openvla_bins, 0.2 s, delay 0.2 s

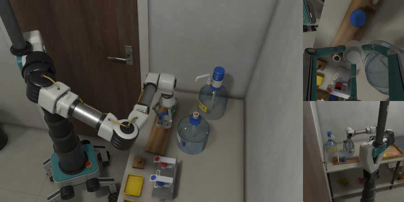R 79 99 1696, 1 64 77, 97 19 -17, 51, tips 0 -31 198, 28 16 199, -29 17 199. Base. Camera 1531, -1 -64 -77

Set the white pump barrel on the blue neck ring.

145 112 102 128 74 62 54 128 128 128 128 128 128 128 128 128 128 128 128
